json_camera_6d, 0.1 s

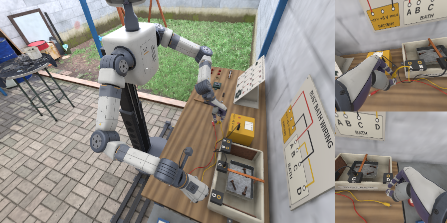R 145 314 663, 32 35 88, 75 48 -46, 0, tips 15 36 124, 16 56 126, 6 44 74, -10 40 66, -21 39 60. L 297 57 914, -2 93 36, -100 -4 4, 2, tips 15 -34 124, 16 -58 126, 7 -45 63, -10 -43 56, -22 -42 51. Base. Camera 891, -5 -72 -69
{"right": {"position": [0.145, 0.314, 0.663], "rotation": [0.586, -0.803, 0.111, 0.746, 0.480, -0.463], "gripper": 0.000, "thumb": [0.015, 0.036, 0.124], "index": [0.016, 0.056, 0.126], "middle": [0.006, 0.044, 0.074], "ring": [-0.010, 0.040, 0.066], "little": [-0.021, 0.039, 0.060]}, "left": {"position": [0.297, 0.057, 0.914], "rotation": [-0.052, 0.362, -0.931, -0.998, -0.042, 0.039], "gripper": 0.002, "thumb": [0.015, -0.034, 0.124], "index": [0.016, -0.058, 0.126], "middle": [0.007, -0.045, 0.063], "ring": [-0.010, -0.043, 0.056], "little": [-0.022, -0.042, 0.051]}, "base": [0.000, 0.000, 0.000]}

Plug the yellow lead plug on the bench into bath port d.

{"right": {"position": [0.139, 0.314, 0.667], "rotation": [0.602, -0.778, 0.180, 0.748, 0.470, -0.468], "gripper": 0.014, "thumb": [0.016, 0.026, 0.124], "index": [0.015, 0.067, 0.125], "middle": [0.006, 0.044, 0.075], "ring": [-0.010, 0.040, 0.066], "little": [-0.021, 0.039, 0.059]}, "left": {"position": [0.297, 0.058, 0.914], "rotation": [-0.052, 0.363, -0.930, -0.998, -0.041, 0.039], "gripper": 0.001, "thumb": [0.016, -0.044, 0.122], "index": [0.017, -0.048, 0.123], "middle": [0.007, -0.045, 0.063], "ring": [-0.011, -0.043, 0.056], "little": [-0.022, -0.042, 0.051]}, "base": [0.000, 0.000, 0.000]}
